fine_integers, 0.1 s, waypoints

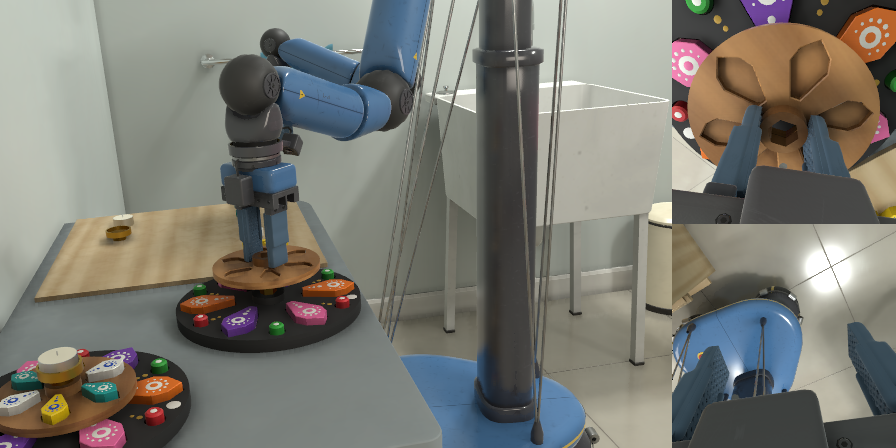R 363 -318 879, 0 0 -100, -17 -99 0, 94. L 352 587 883, 0 0 -100, 76 -65 0, 35. Base. Camera 267 1516 1207, -1 -95 -30, -100 3 -6
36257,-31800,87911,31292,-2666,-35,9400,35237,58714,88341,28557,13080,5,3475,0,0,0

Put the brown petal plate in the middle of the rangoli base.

36252,-31813,87909,31320,-2532,-81,9400,35255,58687,88371,28559,13084,8,2631,-39,61,2
